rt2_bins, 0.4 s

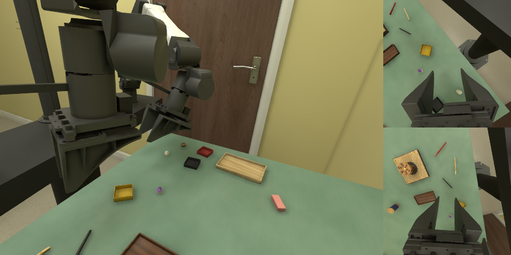R 365 -297 149, -2 -5 -100, -86 52 0, 36. L 343 -45 100, -25 -41 -88, -77 64 -8, 63. Camera 587 -454 334, -25 88 -41, 95 30 6

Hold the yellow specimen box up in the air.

0 128 128 128 128 128 128 133 135 59 115 124 133 137 41
